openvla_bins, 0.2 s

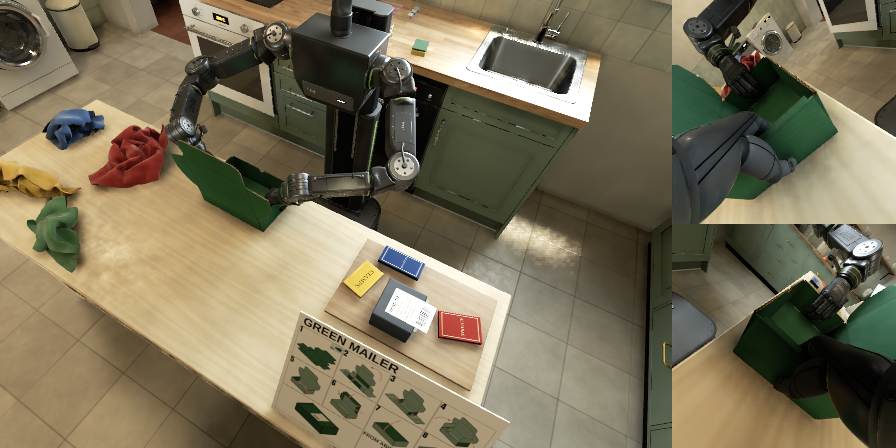R -403 -156 1234, -5 58 81, 86 43 -26, 8, tips 13 38 104, 18 57 105, 4 59 104, -11 57 102, -23 59 92. L -188 -49 1167, -5 59 81, 86 44 -26, 6, tips 14 -33 103, 18 -51 104, 4 -51 104, -10 -52 102, -23 -52 91. Base. Camera 1769, 5 -59 -81

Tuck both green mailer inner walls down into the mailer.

128 128 128 128 128 128 2 128 129 127 128 128 128 128 128 128 128 128 128 128 128 128 128 128 128 128 128 128 0 128 128 128 128 128 128 128 127 129 128 129 128 128 128 128 128 128 128
